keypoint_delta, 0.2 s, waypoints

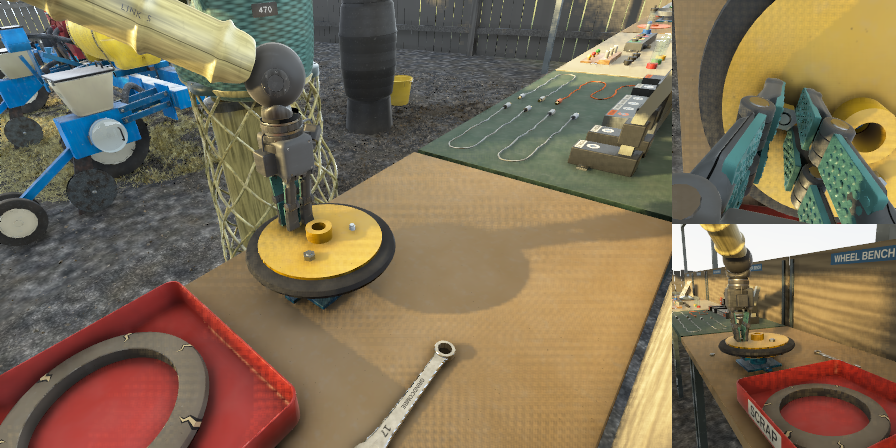R -95 354 569, 0 100 0, 63 0 -78, 12. Base. Camera 462, -4 55 83, 100 7 0

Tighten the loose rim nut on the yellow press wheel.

R500500501508500490492500508 B500500500
